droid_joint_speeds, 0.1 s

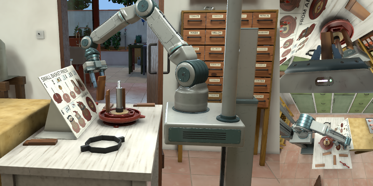R joints 40 37 25 90 -1 78 -147, 508 -140 182, -30 34 -89, -76 -65 1, 37. Torso joints 516. Base. Camera 139 1315 456, 11 -97 -21, -99 -11 0

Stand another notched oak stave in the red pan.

[0.19, 0.42, -0.05, -0.15, -0.12, 0.37, -0.42, 0.76, 0.000, 0.000, 0.000, 0.00]
